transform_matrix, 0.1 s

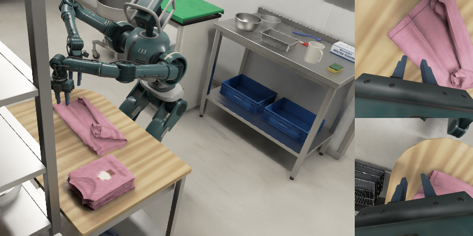R 403 -123 872, 9 7 -99, -56 83 0, 34. L 547 11 876, -3 6 -100, -56 83 7, 34. Base. Camera 1252 1334 1892, -62 -53 -58, -71 69 14
right matrix: -0.825 -0.558 0.095 0.403 -0.554 0.830 0.067 -0.123 -0.116 0.003 -0.993 0.872; gripper: 0.034
left matrix: -0.827 -0.561 -0.031 0.547 -0.562 0.825 0.058 0.011 -0.007 0.065 -0.998 0.876; gripper: 0.034
base: 0.000 0.000 0.000

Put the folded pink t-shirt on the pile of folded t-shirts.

right matrix: -0.905 -0.413 0.103 0.400 -0.407 0.910 0.078 -0.104 -0.126 0.028 -0.992 0.870; gripper: 0.037
left matrix: -0.909 -0.417 -0.013 0.547 -0.417 0.906 0.065 -0.005 -0.016 0.065 -0.998 0.873; gripper: 0.037
